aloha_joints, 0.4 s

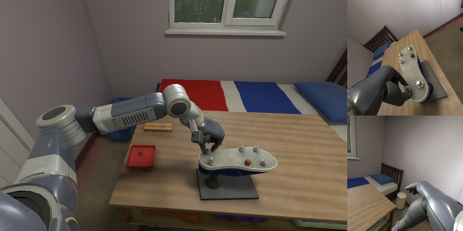R joints 96 53 -10 121 66 -103 29, 302 -501 374, 61 8 -79, 60 -70 39, 96, tips 15 -12 123, 21 106 124, 4 106 125, -13 107 122, -28 104 102. L joints 40 83 -80 98 83 -64 1, 492 54 192, 0 0 -100, -56 83 0, 2, tips 19 -34 124, 16 -59 125, 6 -44 65, -9 -41 58, -21 -41 52. Torso joints 545. Base. Head 22 39. Camera 112 31 637, 72 29 -63, 37 -93 0
[0.690, 1.444, -1.403, 1.711, 1.450, -1.110, 0.021, 0.03, 0.019, -0.034, 0.124, 0.016, -0.059, 0.125, 0.006, -0.044, 0.065, -0.009, -0.041, 0.058, -0.021, -0.041, 0.052, 1.668, 0.925, -0.182, 2.116, 1.153, -1.797, 0.498, 1.00, 0.015, -0.012, 0.123, 0.021, 0.106, 0.124, 0.004, 0.106, 0.125, -0.013, 0.107, 0.122, -0.028, 0.104, 0.102, 0.545, 0.000, 0.000, 0.000, 0.378, 0.683]

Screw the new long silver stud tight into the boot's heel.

[0.647, 1.418, -1.351, 1.563, 1.694, -1.205, -0.476, 0.00, 0.017, -0.064, 0.110, 0.022, -0.029, 0.110, 0.006, -0.045, 0.063, -0.010, -0.042, 0.057, -0.021, -0.041, 0.052, 1.670, 0.928, -0.178, 2.113, 1.157, -1.799, 0.498, 1.00, 0.015, -0.012, 0.123, 0.021, 0.106, 0.124, 0.004, 0.106, 0.125, -0.013, 0.107, 0.122, -0.028, 0.104, 0.102, 0.544, 0.000, 0.000, 0.000, 0.378, 0.683]
